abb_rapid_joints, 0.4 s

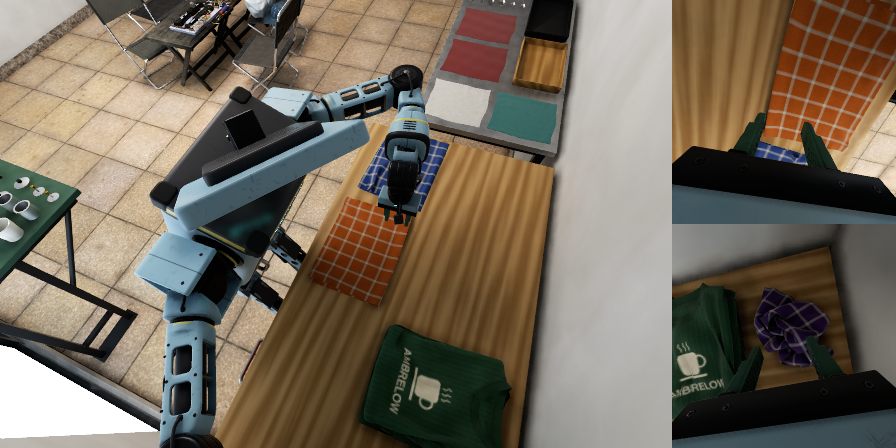R joints 117 63 -90 75 86 -72 12, 615 -503 1002, 37 0 -93, 0 -100 1, 61. L joints 120 46 -96 127 91 -86 -9, 395 175 967, 4 0 -100, -100 -1 -4, 50. Torso joints 434. Base. Camera 465 -369 1852, -23 45 -86, 93 38 -5
T_ROB_R: MoveAbsJ [116.5,63.2,-89.8,75.1,85.7,-71.9,12.4], vmax, fine, tool0;
T_ROB_R: g_MoveTo 60.8;
T_ROB_L: MoveAbsJ [120.0,46.4,-96.2,126.9,90.7,-85.6,-9.3], vmax, fine, tool0;
T_ROB_L: g_MoveTo 50.0;
Set_torso [434.5];
Set_base [0.0,0.0,0.0];

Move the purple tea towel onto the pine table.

T_ROB_R: MoveAbsJ [112.8,62.2,-92.4,68.7,88.1,-68.9,6.9], vmax, fine, tool0;
T_ROB_R: g_MoveTo 63.9;
T_ROB_L: MoveAbsJ [119.9,46.4,-96.3,126.8,90.5,-85.5,-9.4], vmax, fine, tool0;
Set_base [0.0,0.1,0.0];
